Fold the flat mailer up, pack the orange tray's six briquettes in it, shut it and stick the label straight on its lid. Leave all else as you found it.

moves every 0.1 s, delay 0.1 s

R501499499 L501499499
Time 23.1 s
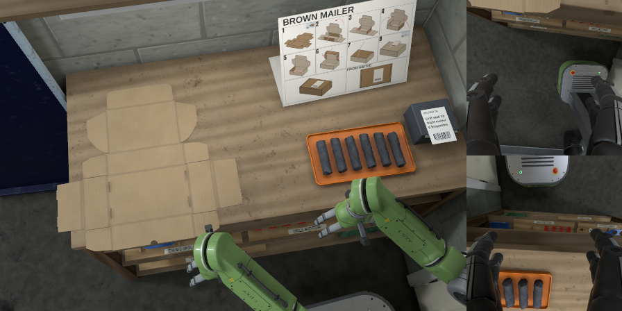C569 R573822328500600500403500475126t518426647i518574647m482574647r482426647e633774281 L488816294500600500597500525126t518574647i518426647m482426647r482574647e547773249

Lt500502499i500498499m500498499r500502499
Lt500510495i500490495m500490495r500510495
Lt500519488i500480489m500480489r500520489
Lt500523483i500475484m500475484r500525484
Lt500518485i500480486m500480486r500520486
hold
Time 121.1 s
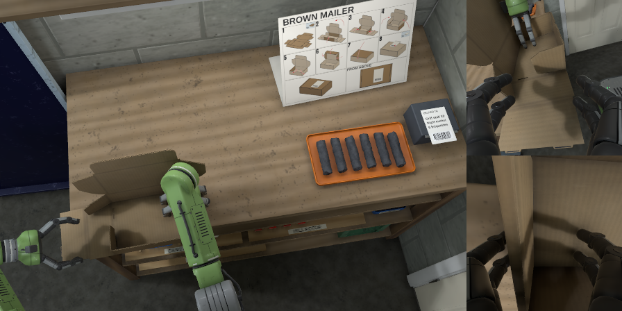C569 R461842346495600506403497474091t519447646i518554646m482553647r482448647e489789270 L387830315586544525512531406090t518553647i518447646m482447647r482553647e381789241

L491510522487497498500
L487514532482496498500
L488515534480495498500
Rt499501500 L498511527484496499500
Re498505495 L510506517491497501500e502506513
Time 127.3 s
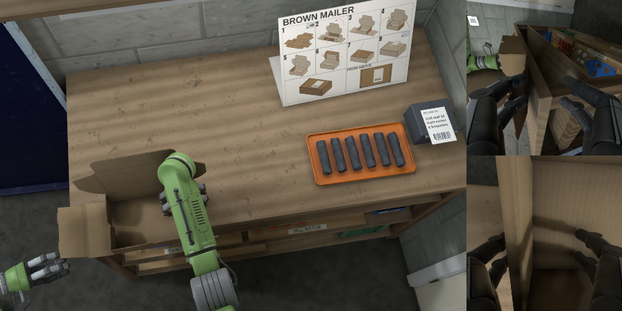C569 R461842346499600495403497475088t518447647i518552648m482553646r482447646e487784277 L376842302587534536467594489050t518533646i518467647m482468647r482533647e380803232

L515464512505512512500
Ri500495500e499504500 L517467515505510512500e506479510
Ri500496500r500498501 L520471519502508510500m500498500
L521474523499505508500
Ri500498500 L523479525497504507500m500498500
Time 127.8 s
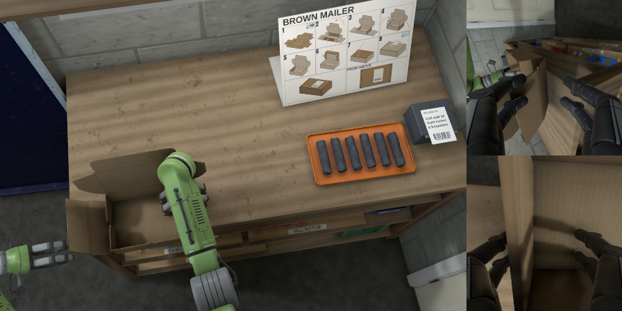C569 R461842346499600496403498475087t518447647i518550647m482554646r482448646e487784277 L384826309584550523448586502050t518533646i518467647m482467646r482533647e383795238

L524481526495503505500
R503512496499500498500i500499499r500497500 L527485525494501503500
R503512496501500499500r500496500 L529489523493499501500
R503512495502500499500i500500499 L530494520494498498500
R503512496502500499500m500500502 L528499517495497495500
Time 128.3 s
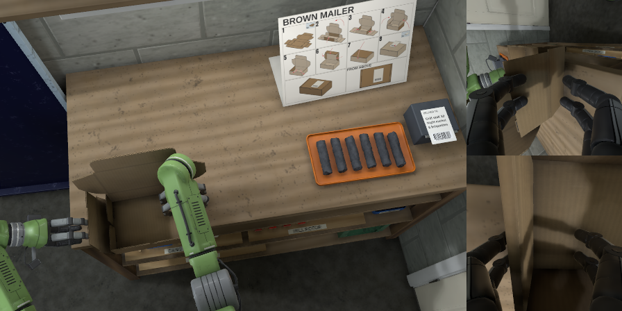C569 R461842346498600499403498475087t518447647i518551646m482553646r482448647e488787274 L397819321581557516443582495050t518533646i518467647m482467646r482533647e386791247

R503512496502500498500i500501501r500496500 L523505513498497490500m500498501
R503511496503500498500m500499502r500496500 L518511509501498488500m500499500
R502511496504500498500 L514513506501499491500
R502512496504501498500t500499500i500501502r500501500 L512512504500499498500
R502512496m500499500r500502500 L509508503499499507500m500501500
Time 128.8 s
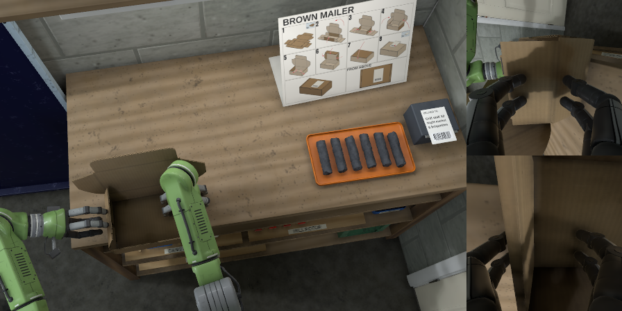C569 R461842346496600506403498474088t518447647i518552645m482554648r482444647e489790270 L407822327588544517456590491050t518533646i518466647m482466646r482533647e387795248

L507505502498500514500
Ri500502502m500500499r500502500 L506503501497500517500i500503500m500501500
Rt501499500 L507504501497500517500m500501500
Rt501499500i500503503 L507504501497499517500i500504500
L506504501497500517500
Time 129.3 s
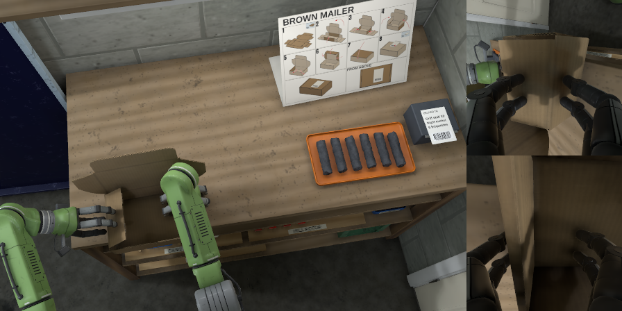C569 R461842346496600506403497475088t518447647i518552646m482553647r482447647e489790270 L409825327577562515439578488052t518533646i518464647m482466646r482533647e391794248

R502512496501500497500 L505504501497500517500i500505499
L505505501497500517500
L504505501497500516500
Rt499500500 L503504501497500516500i500504500
R500513496 L502504501497500517500
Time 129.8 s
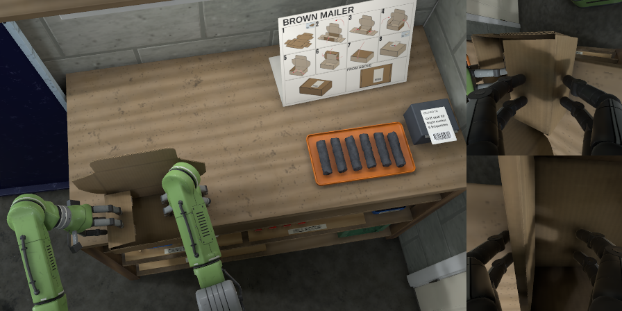C569 R462842346495600506403497475090t519447647i518553647m482553647r482447647e489790270 L411827328556582511419557484050t518533646i518467646m482467646r482533647e396793249

Ri500503502 L503505501497500517500
L503506501497500517500
Rt500501500 L504508501497500517500
L505511501497500517500
Ri500503501 L506513501497500516500
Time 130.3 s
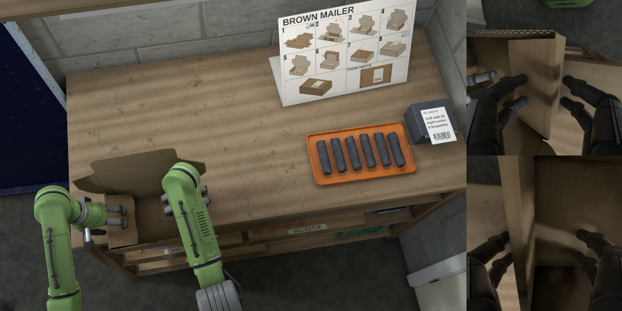C569 R462842346495600506403496475090t518447647i518552647m482553647r482447647e489790270 L412830328529595506406530482048t518533646i518469646m482467646r482533647e402792251

L506514501497500515500i500500501
L505513501497500514500
Rt501500500i500503501 L503509500498500509500
Li500501500
Ri500503501 Li500500499
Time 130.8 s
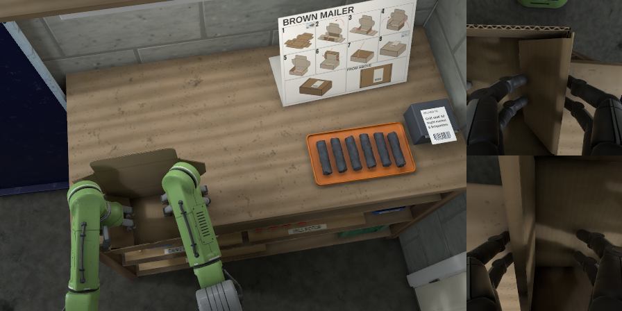C569 R462842346495600506403497475090t518447647i518553647m482553647r482447647e489790270 L414836328506600501402506481049t518533646i518468647m482467646r482533647e409792253

L499501500i500499500
Lt500498500i500501500m500503500r500497500
L497501500500501501500t500492500i500500501m500500501r500491500
L495502499500502501500t500488500m500500501r500488500
L494503499500502502500t500488500m500499500r500488500e499506500
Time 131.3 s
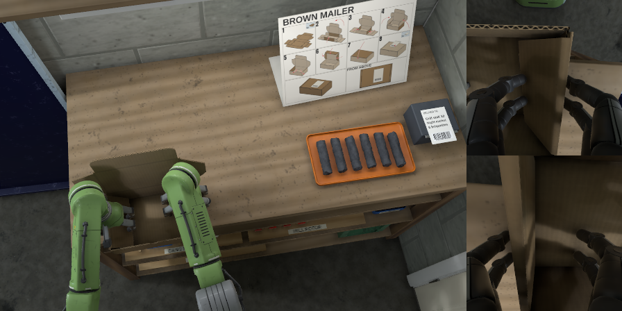C569 R462842346495600506403497475090t519447646i518553646m482553647r482447647e489790270 L413836328505600501402505482046t518529646i518467647m482466647r482529647e409793253

L495503498500501502500t500496498i500513497m500513497r500492497
Rt499500500 L496502498500500502500t500486494i500535488m500535488r500476490
L496501498499500502500t500475487i500551475m500549476r500462478
Ri500504502 L496500498t500473486m500541478r500459475
L497497499500500501500i500528485m500526486
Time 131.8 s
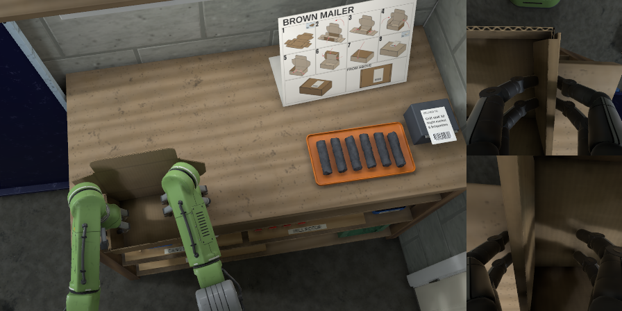C569 R462842346495600506403497475090t518447646i518553646m482553647r482447647e489790270 L411837327501600500402501483011t518515643i518488641m482489640r482516644e408794253

L499494499t500482490i500517492m500515494r500467479
L498493499501500501500m500516493
L499493500
L499493500i500520489m500519490r500468478
L499493500i500520489
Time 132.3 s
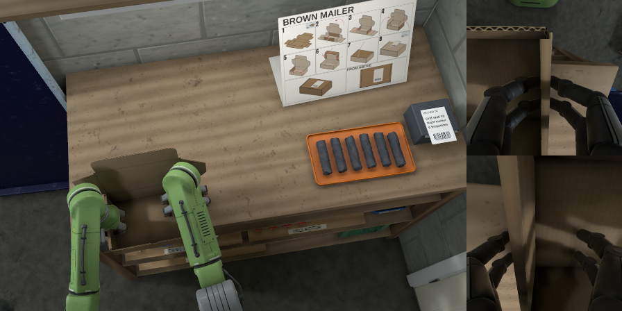C569 R462842346494600506403496474091t518447646i518553646m482553647r482447647e490790270 L410836327500600500402500482003t518511642i518491640m482492640r482511643e408794252

Lt500483490m500519490
L499495500
Lr500468477
L499499500
L499503500
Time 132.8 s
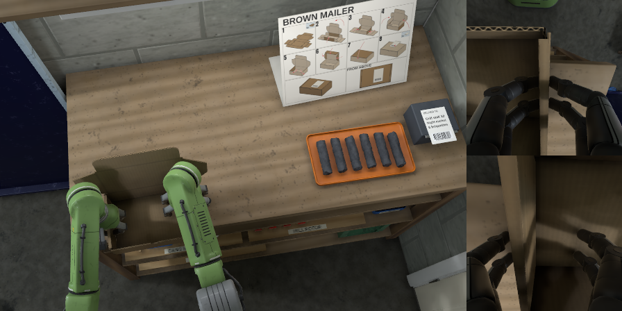C569 R462842346494600506404495474091t518447646i518554646m482553647r482447647e490790270 L410835327500600500402500482003t518511641i518491640m482492640r482511643e408793252

R500514496 L499505500i500520490
Ri500502502 L500504500
Rt501500500 L500502500m500518491
Rt501501500
Li500519490r500468476
hold
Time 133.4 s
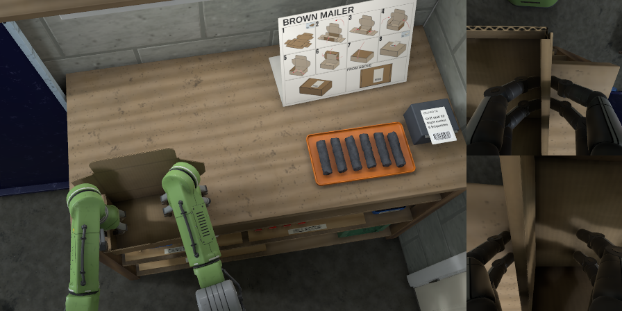C569 R462842346495600506403496474091t519447646i518554647m482553647r482447647e489790270 L409838327500600500402500482003t518511641i518491640m482492640r482511643e408795252

Lt500487492i500515493m500514493r500474483
Lt500495498i500505498m500505498r500490496
Rt500501501 L500498500t500499500i500501500m500501500r500499500
L500488502t500499500r500499500
Ri500502502 L499475504
L499464506
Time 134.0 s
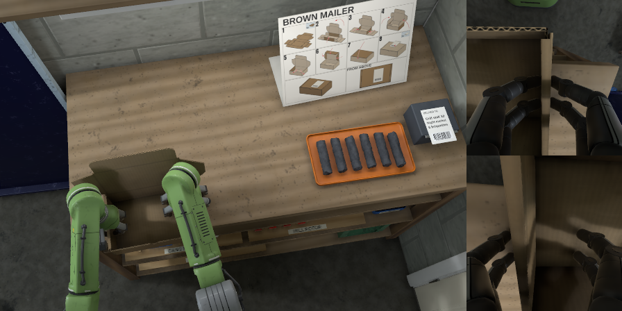C569 R462842346495600506403497474091t519447647i518554647m482553647r482447647e489790270 L409835327500600500402500482007t518512643i518490641m482491641r482513644e408792253

Ri500501501 L497463505
L492473503t500497498r500496498
Rt499500500 L487488500t500500501i500499501m500499501r500501500
L488500499499500500500t500505503i500494504m500493504r500505502
L492506499t500507504i500491505m500491505r500507503
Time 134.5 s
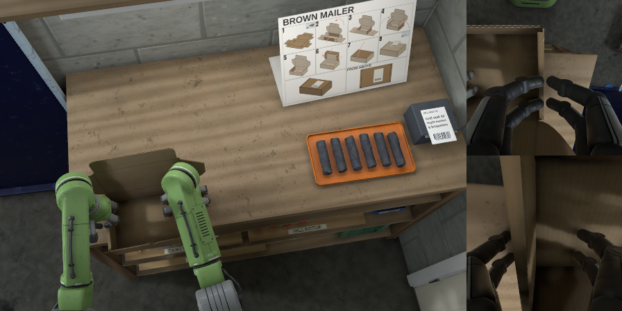C569 R462842346495600506403497474091t519447647i518554646m482553647r482447647e489790270 L407822329500600501402500483002t518510641i518492641m482492640r482511643e407784256

L497509499t500507503i500491504m500491504r500507503
L499509500t500505502m500494503
Rt500501500 L500507500i500496501m500496501r500503501
Rt500501499i500500502 Lm500496502
Li500496502
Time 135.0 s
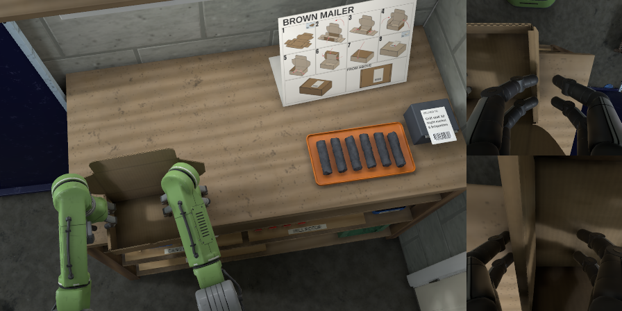C569 R462842346495600506403497475091t518447647i518554646m482553647r482447647e489790270 L405824328500600501402500483019t518519646i518483645m482484645r482519646e406786255

Li500495502m500495502
hold
Rt500499501 L500503500i500494502m500494502
L503497499i500494503
Re498507495 L506492498499499500500i500494503m500494503e503488498
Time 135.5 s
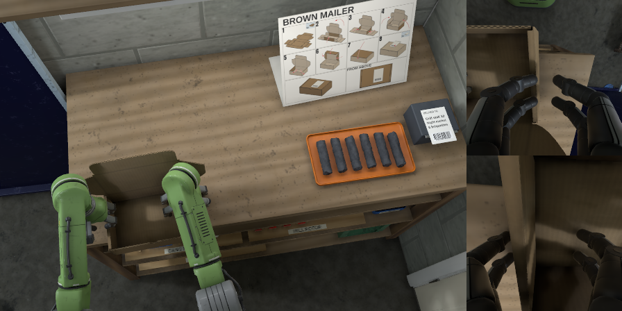C569 R462842346495600506403497475090t518447646i518553646m482553647r482447647e489790270 L405824328500600500402500483021t518519646i518482645m482482646r482519646e406785255

L510493499m500496502
L513501501i500501500m500501500
Rt501499500e498508495 L510519500i500503499m500503499e504507496
L504532498
L501536495t500501500i500502499
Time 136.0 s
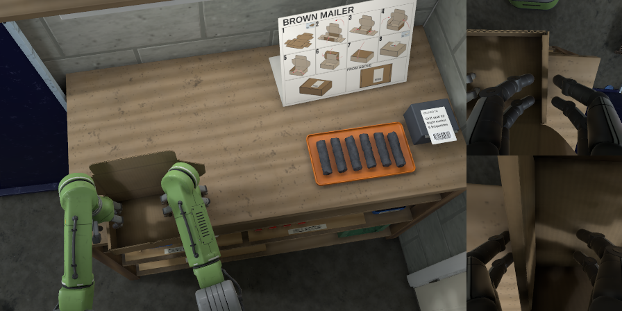C569 R462842346495600506403497475090t518447647i518553646m482553647r482447647e489791270 L409827328500600500402500482024t518519646i518479647m482479647r482519646e408786254

L501530494
Ri500500502 L501517495
hold
hold
Rt499499499 L500500501
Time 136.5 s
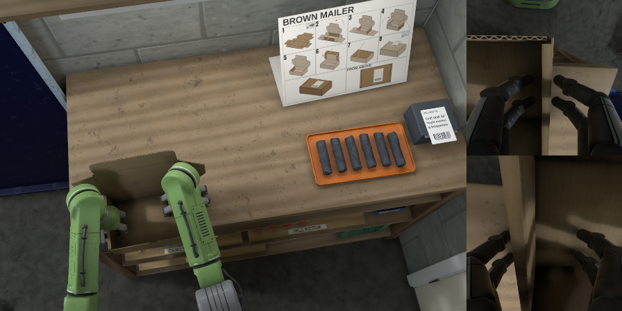C569 R462842346495600506403497474090t519447647i518553647m482553647r482447647e489791270 L410837326500600500402500482024t518520646i518480647m482480647r482519646e408791251

R501511496t499502500i500497501m500499500r500503500 Lt500498501i500503500m500504500r500498501
R502501495t499508500i500492500m500493499r500508500 Lt500496501i500505500m500506500r500496501
R504488493502502497500t500512500i500488500m500490499r500512500 L500499500t500496500i500505500r500495500
R505468492503503497500m500489500r500512500 L500500499t500494500i500505500m500506500r500494500
R506451492503503498500t500506500i500488500m500488500r500512500 Lt500494500i500505500m500506500r500494500
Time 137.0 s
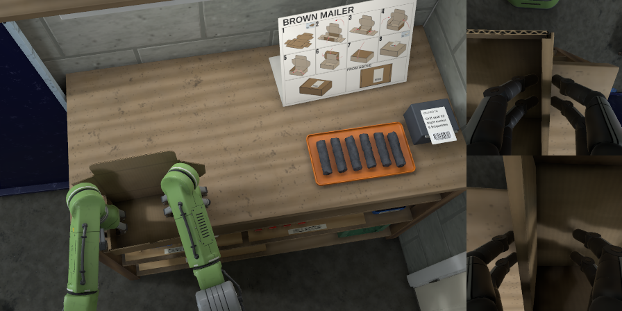C569 R463839345497600507403498476074t518456647i518546647m482546646r482455647e490791269 L410837327500600499402500482016t518516647i518484647m482485647r482516647e408791251

R508449492502503499500t500504500i500488500m500488500r500512500 L501499497t500495500i500505500m500506500r500494500
R510455495501503500500t500504500i500488500m500488500r500512500 L501498499t500494500i500506500m500506500r500494500
R518467503t500507500i500488500m500489500r500510500 L501498505t500498499i500502499m500503499r500497499
R528480511500502499500t500512500i500495500m500495500r500505500 L501498511500502500500t500489494i500516492m500517491r500483491
R539488519499503499500t500511500i500495500m500495500r500504500 L502498514500503500500t500479488i500529482m500531481r500470481
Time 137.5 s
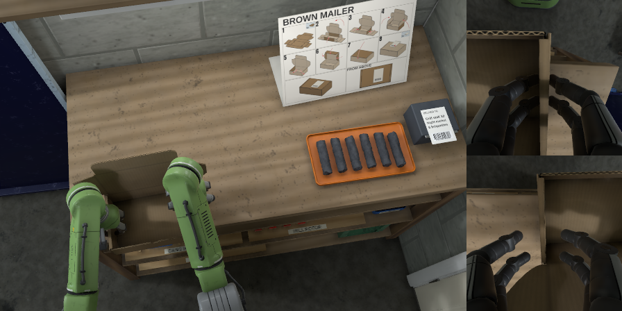C569 R469818344498599510402500481050t518464647i518529647m482530647r482471647e491782267 L410837327500600500402500482007t518511647i518488647m482489648r482511648e408790252

R545491523499503500500t500506499i500489498m500489498r500511498 L502498513501503501500t500473484i500537475m500539473r500462474
R540493520499502500500t500501500i500498500m500498500r500502500 L502498507i500536476m500538474
R529495513t500505499i500494499m500494499r500506499 Li500535477r500464476
R515496505t500502501i500504501m500504501r500496501 L500499498
R505498500
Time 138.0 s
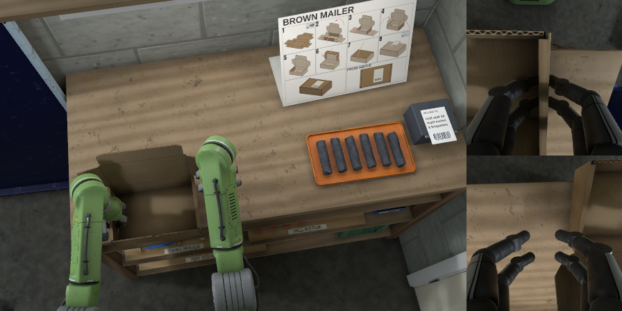C569 R487815354498600508401499484033t518474646i518523646m482523646r482478646e498777275 L411836332499600500401499485003t518509646i518490646m482491646r482509646e409788256

hold
R499499499500501500500t500499500
hold
R500500499
hold
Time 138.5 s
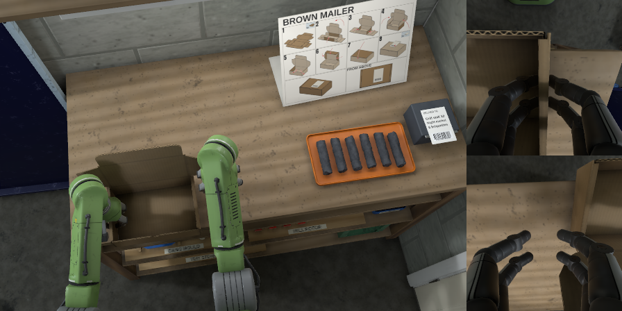C569 R487814354498600508401500485036t518474647i518526647m482526647r482474647e498777276 L410836332499600500401499485003t518509646i518490646m482491646r482509646e409789256

hold
L500499498
L499499497
hold
hold
hold
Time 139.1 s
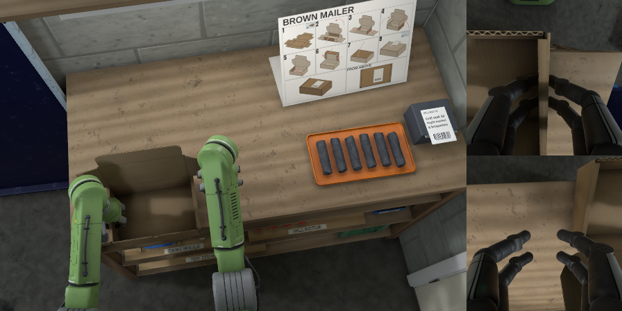C569 R487814354498600509401500485036t518474647i518526647m482526647r482474647e498777276 L410836332500600500401500485003t518509646i518490646m482491646r482510646e409789256

B501498500
B502491500
B504481500
B507470500
R505501500 B509460500
B511451500
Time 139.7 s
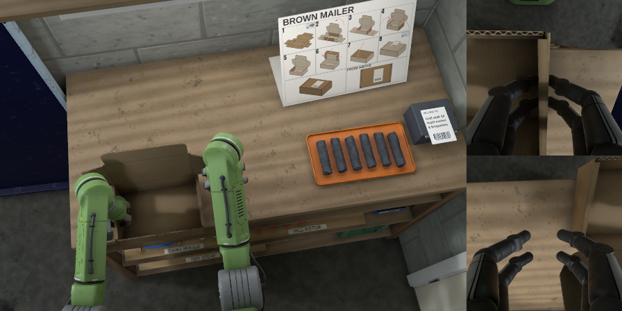C569 R493814356499600509401500485036t518474647i518526647m482526647r482474647e505777278 L415836334500600500401500485003t518509646i518490646m482491646r482509646e415789258

L503500500500500500500 B512444500
B514440500
B515436500
B515434500
B515433500
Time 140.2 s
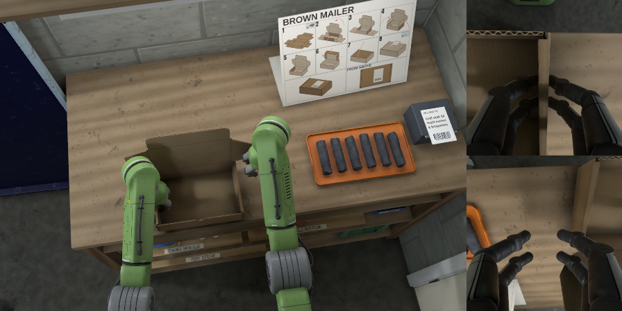C569 R521814367498600509401500485036t518474647i518526647m482526647r482474647e532777289 L444836345500600500401500485003t518509646i518490646m482491646r482509646e442789269

B514435500
B514438500
B513443500
B512449500
B509458500
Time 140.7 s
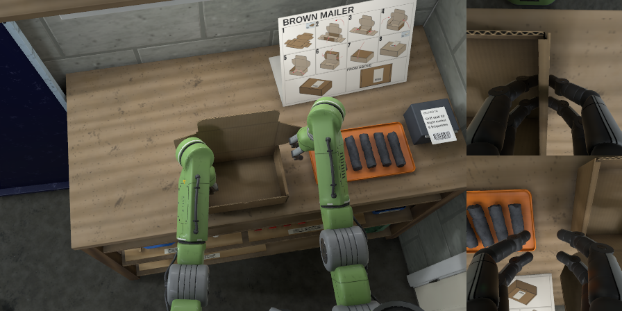C569 R553815380498600508401499485036t518474647i518526647m482526647r482474647e563777301 L476836358500600500401500485003t518509646i518490646m482491646r482509646e474789281

B507467500
B505477500
B503487500
hold
hold
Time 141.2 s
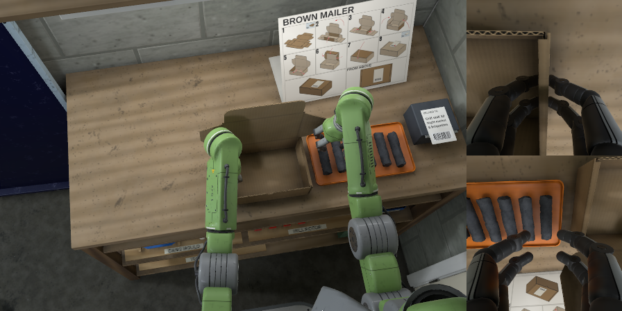C569 R568815385498600508401499485036t518474647i518526647m482526647r482474647e578777307 L491836363500600500401500485003t518509646i518490646m482491646r482509646e488789287

hold
R500499499
hold
hold
R499514496 L501500499t500487493i500520490m500521489r500480490
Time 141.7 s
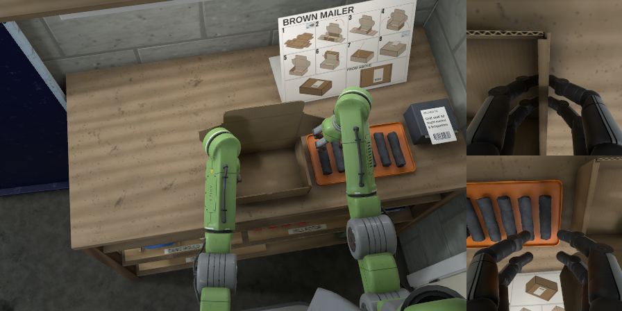C569 R567814385498600509401500485036t518474647i518526647m482526647r482474647e578777307 L490836363500600500401500485003t518509646i518490646m482491646r482510646e488789287

R497528492500499500500 Lt500499500i500501500m500501500r500499500
R497537492 L499501499t500501500i500499500m500499500r500501500
R498533496 Lt500501500i500499500m500499500r500501500
R499521498 Lt500502499i500499499m500499499r500501499
R500507499 Lt500502499i500498499m500498499r500502499
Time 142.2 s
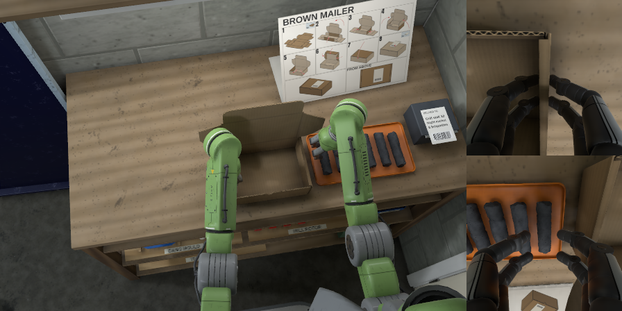C569 R566829383498600508401499484036t518474647i518526647m482526647r482474647e578786304 L490837363500600500401500485008t518511646i518488646m482488647r482512647e488789287

Lt500509500i500491500m500490500r500509500
L500497498t500513501i500487501m500484500r500514500
L500486498501500500500t500511501i500489501m500488500r500512500
L500472499503499500500r500507500
L500458500504498501500m500499500
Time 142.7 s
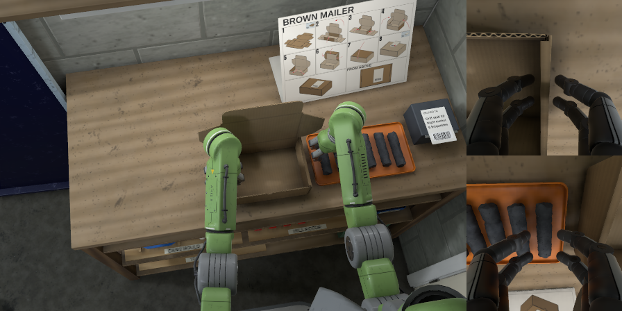C569 R566829383498600508401500484036t518474647i518526647m482526647r482474647e578786304 L490835363500600501401500485030t518523647i518477646m482476647r482523646e488788287

L500452499504497500500
L496459498503492497500
L490473497502486493500
L484484495501478488500
L481488494501473484500
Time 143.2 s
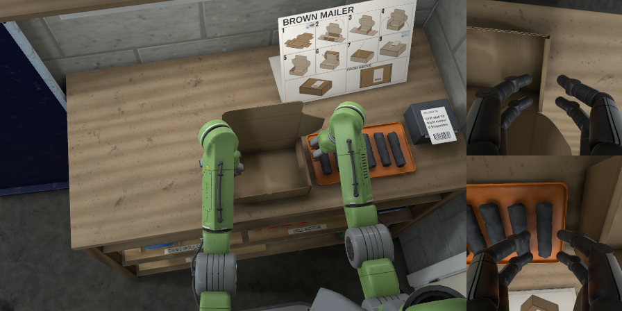C569 R566829383498600508401499484036t518474647i518526647m482526647r482474647e578786304 L489816363503600507404505474034t518525647i518475647m482475647r482526646e487779286

L479488493501470483500
L479489493500470483500
L479489494500470483500
Re500499501 L480489495499470482500e485503490
L480490497497471481500e484504494
